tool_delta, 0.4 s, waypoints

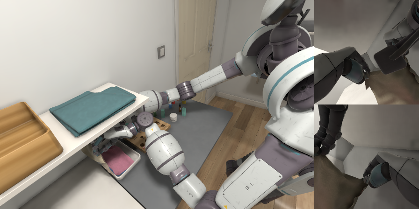R -452 561 546, -61 71 -35, -62 -70 -35, 0, tips 21 54 151, 29 67 153, 6 67 153. L -319 544 443, -62 70 -36, 60 72 35, 0, tips 21 -54 150, 30 -67 153, 5 -68 153. Base. Camera 755, -5 57 82, 100 9 0

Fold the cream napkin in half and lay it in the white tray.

R514527526499500500500t502508497i500492497m500498499 L486469523501500500501t502492497i500506498m500501499 B499500500
